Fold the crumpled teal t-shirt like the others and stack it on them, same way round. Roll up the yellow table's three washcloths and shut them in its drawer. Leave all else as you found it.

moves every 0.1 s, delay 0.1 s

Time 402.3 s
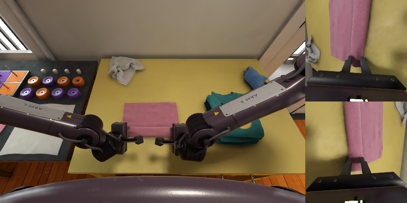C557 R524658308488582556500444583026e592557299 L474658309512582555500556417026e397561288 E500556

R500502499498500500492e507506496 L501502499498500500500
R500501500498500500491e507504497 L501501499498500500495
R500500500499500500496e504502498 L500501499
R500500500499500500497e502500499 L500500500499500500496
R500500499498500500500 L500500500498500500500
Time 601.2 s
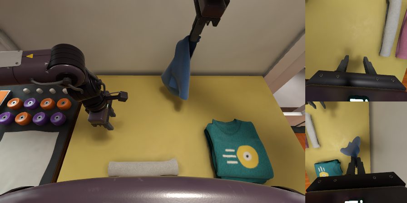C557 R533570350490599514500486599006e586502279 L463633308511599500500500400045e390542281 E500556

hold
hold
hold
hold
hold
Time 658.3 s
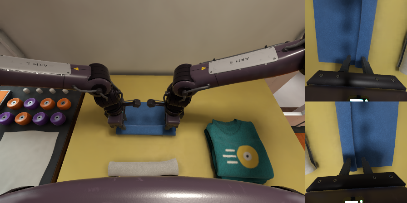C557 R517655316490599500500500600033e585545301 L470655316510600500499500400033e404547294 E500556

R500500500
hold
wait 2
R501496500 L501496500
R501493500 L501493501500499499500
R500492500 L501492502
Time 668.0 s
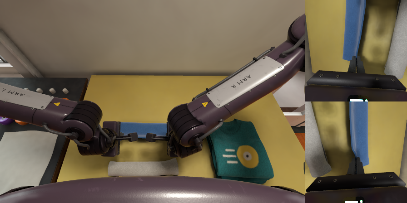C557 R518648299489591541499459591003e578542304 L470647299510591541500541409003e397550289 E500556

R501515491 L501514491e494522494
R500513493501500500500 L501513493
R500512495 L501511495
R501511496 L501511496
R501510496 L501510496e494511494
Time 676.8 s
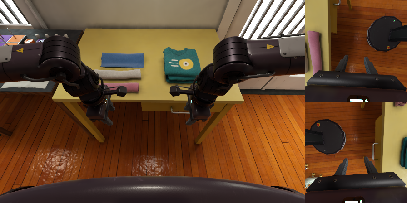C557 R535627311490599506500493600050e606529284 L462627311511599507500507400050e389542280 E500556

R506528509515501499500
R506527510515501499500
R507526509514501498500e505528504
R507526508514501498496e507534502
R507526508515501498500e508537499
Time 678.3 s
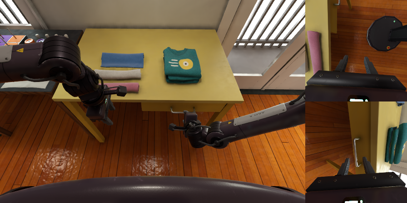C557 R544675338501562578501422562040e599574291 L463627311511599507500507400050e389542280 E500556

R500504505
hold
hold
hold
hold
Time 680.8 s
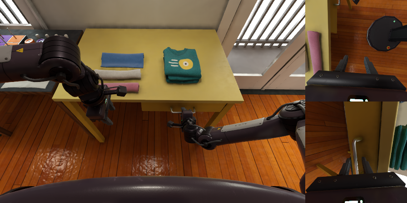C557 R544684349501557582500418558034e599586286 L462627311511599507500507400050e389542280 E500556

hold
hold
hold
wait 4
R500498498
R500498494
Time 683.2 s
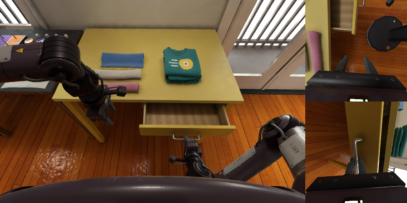C557 R544684308501557582500418557011e593599280 L462627311511599507500507400050e389542280 E500556

hold
hold
R500500491494500500500e516494493
R500500484489500501500e528488488
R500501480486500501500e530486486
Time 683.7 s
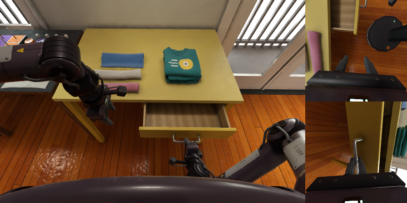C557 R544684306501562578500422562011e596598278 L463627311511599507500507400050e389542280 E500556

R500501481486500501500e529486484
R500501481488500501500e524489483
R500501482490500501500e519492484
R500501482491500501500e517493484
R500501482491500500500e516494483
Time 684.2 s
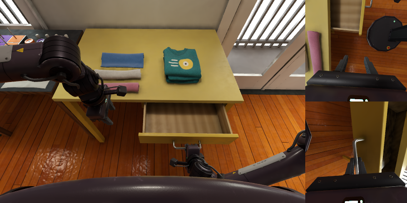C557 R544685298500578563500437578011e611592269 L462627312511599507500507400050e389542280 E500556

R500502482491500500500e514494484
R500502483491500501500e512493487
R500501487
hold
R501501497499501500500
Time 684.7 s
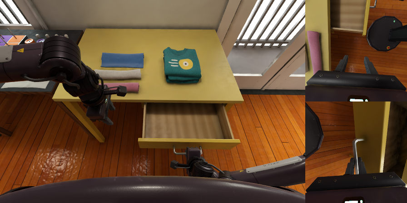C556 R544685292500584554500446584011e615589265 L462627312511599507500507400050e389542280 E500556

hold
hold
R501501497
R500501495
R500501492
R500501491e501503495
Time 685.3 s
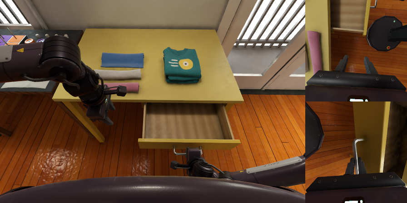C557 R544685291500584554501446584011e615590265 L462627312511599507500507400050e389542280 E500556

R500501491
R500501491
R500501491
R500501491e501504495
R500501491
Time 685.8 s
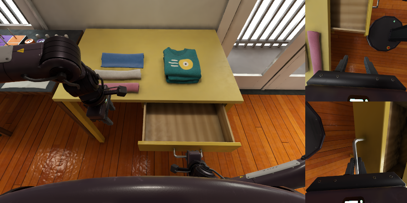C557 R544685288500584554501446584011e614591264 L462627312511599507500507400050e389542280 E500556

R500501490
R500502491
R501502491e502503494
R501502491e502504492
R501502490
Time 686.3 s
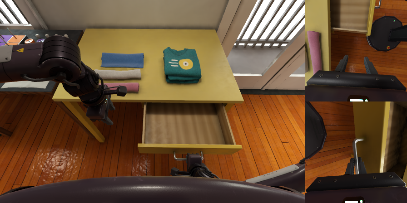C556 R544685285500584554501446584011e614593262 L463627312511599507500507400050e389542280 E500556

R501502491
R501502491
R501502491e502502494
R501502491e502503493
R501502490e502503494
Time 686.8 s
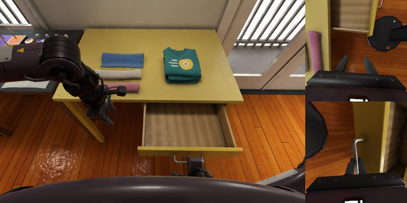C556 R544685282500584554501446584011e613596260 L463627312511599507500507400050e389542280 E500556

R501502490498501500500
R501502491
R501502491
R501502491e501503494
R501502491e502503492
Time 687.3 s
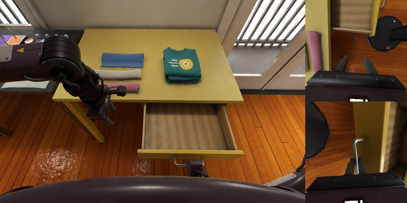C556 R544685279501585553501447585011e613597259 L463627312511599507500507400050e389542280 E500556

R501502490
R501502490
R501502491
R501502491e501502493
R501502491e502502492
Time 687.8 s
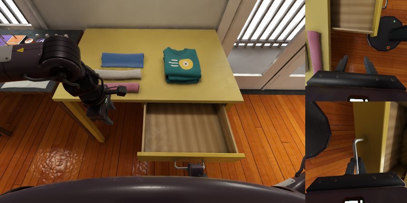C556 R544685276501585553501447585011e612599256 L463627312511599507500507400050e389542280 E500556

R501502491e501502494
R501503491e501502495
R501503491e501502495
R501503491e501502495
R501503492e501501495
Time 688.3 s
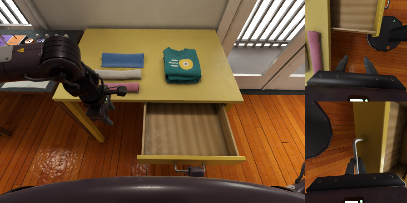C556 R544685273501585553501447585011e612601254 L463627312511599507500507400050e389542280 E500556

R501503491e501502495
R501503490e501502495
R501503491e501502495
R501503491e501501495
R501503491e501501495
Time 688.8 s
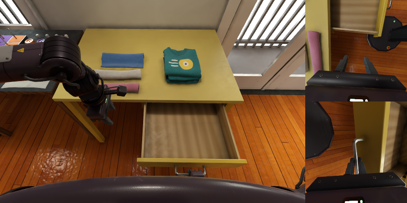C556 R544685269501585553501447585011e611603251 L463627312511599507500507400050e389542280 E500556

R501503491e501501495
R501503492e501501495
R501503494e502500497
hold
hold
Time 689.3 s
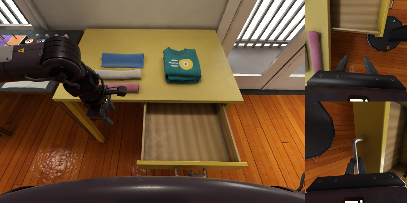C556 R543685267501585553501447585011e611604249 L463627312511599507500507400050e389542280 E500556

R500500499500500500500
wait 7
R500499499500500500523
hold
hold
hold
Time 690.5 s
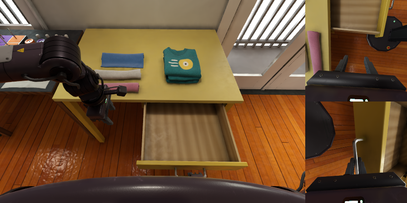C556 R543685267501585553500447585011e611604249 L462627312511599507500507400050e389542280 E500556

hold
hold
hold
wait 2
R500500499499501500500e503499494
Re507498482
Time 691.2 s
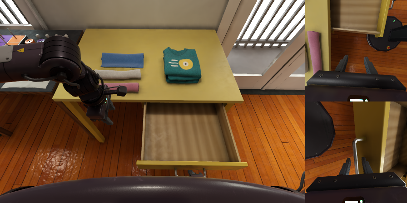C556 R543685267501585553501447585034e611604248 L462627312511599507500507400050e389542280 E500556

Re508498475
Re506499474
Re505499475
Re504498475
Re503497475
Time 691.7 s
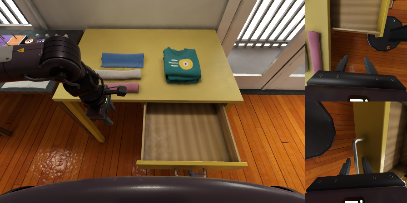C556 R543685267501585552501448585034e614603236 L462627312511599507500507400050e389542280 E500556

R499500499e501499475
Re500498469
Re499498472
Re498496467
Re497496470
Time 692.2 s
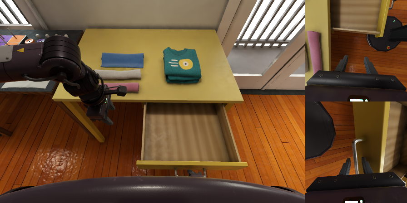C556 R543685267501585552501448585034e614602221 L462627312511599507500507400050e389542281 E500556

Re495495466
Re491494453
Re487493443
R501497497e483490430
R505489487e492486449
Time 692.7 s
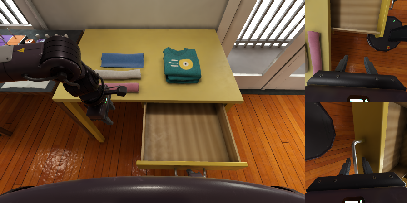C557 R542685267501585552502448585034e610601206 L462628312511599507500507400050e389542280 E500556

R504480483499500500500e503487482
R501478490493500500500e508491498
R501480496486500500500e507495505
R501480498483500500500e508497508
R501480497483500501500e507495507
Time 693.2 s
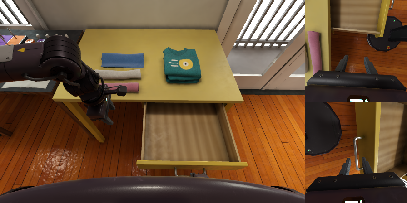C556 R544675263500592539501461592034e612596203 L462627312511599507500507400050e389542281 E500556

R500479496483500501500e499496496
R499480500484500500509e480505473
R499483515489500501500e455520460
R499487524494500501500e446528468
R499493516497500501500e464518484
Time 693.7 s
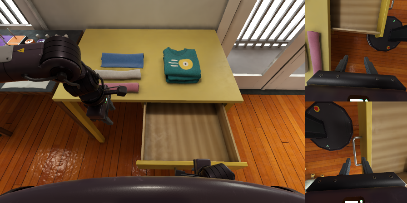C556 R544664268498599513501487599036e598602192 L462627312511599507500507400050e389542281 E500556

R500498506e485505493
R501500501500500500509e493501494
R500496512499500501500e477513498
R498491526497500502508e458530507
R496488534495500502500e454537521
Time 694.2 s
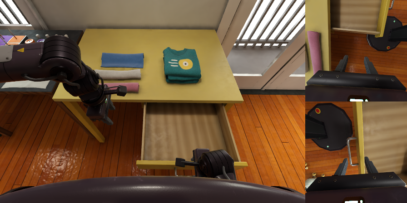C556 R543662275497600509501491600060e585609191 L462627312511599507500507400050e389542281 E500556

R496488534495500502500e463534533
R497491523497500502500e478521526
R499497508e492508511
R501499499500500500500e499501502
hold
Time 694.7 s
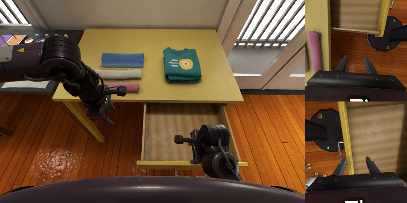C556 R542658285495600504501496600060e575618200 L463627312511599507500507400050e389542280 E500556

hold
Re508501507
R500500500e519501514
Re524501519
Re524500521
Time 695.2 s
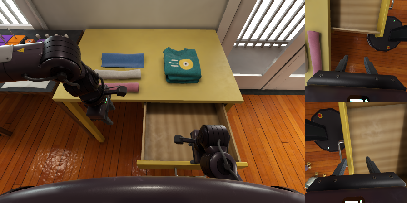C556 R542658285495600504501496600060e582618204 L463627312511599507500507400050e389542280 E500556

Re523500523
Re522499525
Re520498526
Re519497527
Re518496529
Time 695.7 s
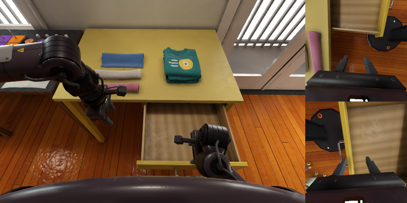C556 R542658285495600504501496600060e594617218 L462627312511599507500507400050e389542280 E500556

Re517495530
Re516494531
Re511495523
hold
hold
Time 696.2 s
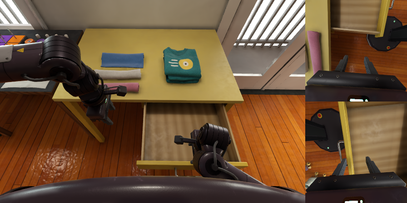C557 R542658285495600504501496600060e601614230 L462627312511599507500507400050e389542280 E500556

hold
R500500500
R501499503501500499500
R502498508503500498500
R503497513506500496500
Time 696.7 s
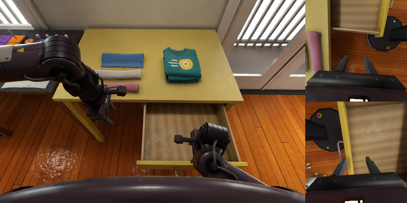C556 R542658286496600505501495600060e601614230 L462627312511599507500507400050e389542280 E500556

R504495520509500495500
R504493527511500494500
R503490533513500494500
R501486539517500494500e504496516
R499482543520500494500e505494517
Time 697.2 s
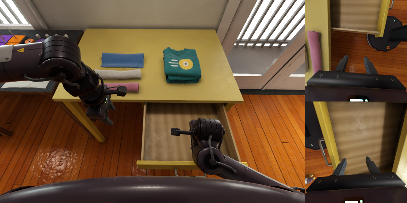C556 R544654301506597525500475597060e603613237 L462627312511599507500507400050e389542280 E500556

R495478546522498495500e506492521
R489474549524497498500e505491523
R483470550525495500500e505489523
R476467548525493502500e506487523
R470466542525490505500e508485522
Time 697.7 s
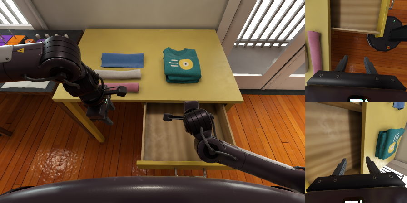C557 R537639331507574567492433574060e608605252 L462627312511599507500507400050e389542280 E500556

R463467536523487508500e508482521
R459470527520484511500e509479520
R457477518515482512500e510477518
R458485509508480513500e510475517
R463494500502479513500e511471516
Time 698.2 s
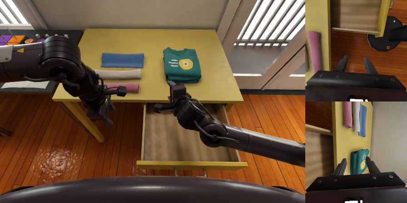C557 R515625345473547584491412546060e613593264 L462627312511599507500507400050e389542280 E500556

R471504491495479512500e512469514
R480511485489480510500e511468512
R488514480484483506500e509468512
R494512478482486503500e505469513
R498508477483489499500e503471513
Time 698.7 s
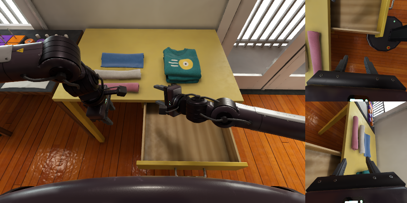C557 R505630337441555559487421560060e618576271 L462627311511599507500507400050e389542280 E500556

R503506478483491496500e501472513
R510506478483493494500e499472512
R517506480483496493500e499471510
R523505481483499491500e500471508
R529504483483502490500e498473506
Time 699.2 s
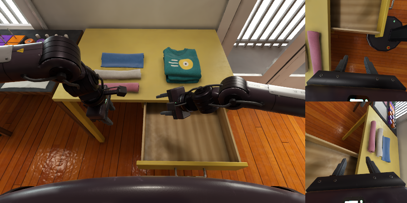C557 R512634326443576533473446580060e619560276 L462627311511599507500507400050e389542280 E500556

R532503484483504489500e499474505
R535500486484506488500e498476503 Le501499501
R536498487486508488500e499478501
R536496488487509488500e500480500
R535494488488510489500e498480500
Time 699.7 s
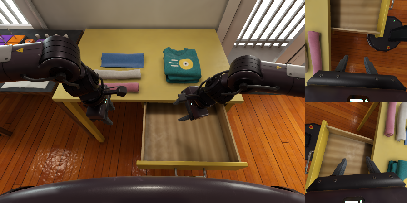C557 R529634320462591516475474593060e619550276 L462627311511599507500507400050e389541280 E500556

R534493489490510489500e497480500
R531492490491510490500e498483499
R527491491492509491500e497486500
R524491492494509492500e498488499
R520492493495508493500e499490499
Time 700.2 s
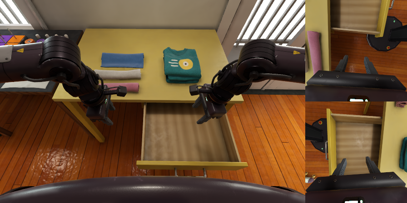C557 R548629315483598504493495600060e619539273 L462627311511599507500507400050e389541280 E500556

R516494493496506494500e497492501
R512495495497505496500e497494501
R507496497498503498500
R503498498
R501499498500500499500
